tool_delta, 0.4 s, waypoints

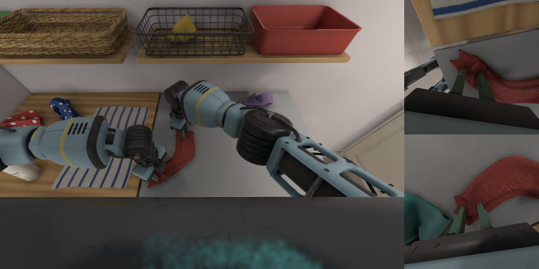R -78 548 412, 1 100 0, -38 0 -92, 27. L -162 548 221, 1 100 0, 40 0 92, 27. Base. Head 0 54. Camera 578, 0 81 59, 100 0 0

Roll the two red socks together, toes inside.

R497500503500500499500 L502492505500501499500
